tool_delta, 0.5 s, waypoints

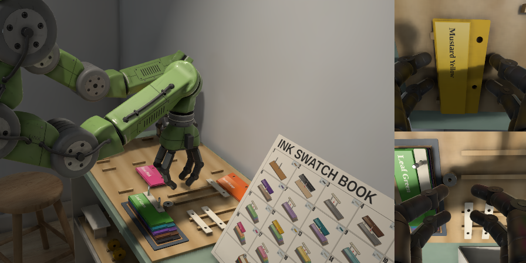R -19 536 990, -1 100 -1, 87 1 50, 25, tips 19 -20 146, 18 21 147, -18 20 146, -18 -21 146. L -39 603 1404, -1 100 0, -87 0 -49, 68, tips 18 42 146, 18 -42 146, -18 -42 146, -18 42 146. Base. Camera 1368, 2 38 93, 100 -5 0

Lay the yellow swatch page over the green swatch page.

R517639537499500502501t500500500i500500500m500500500r500500501 L500500500500500500501t500500500i500499500m500499500r500500500 B500500500
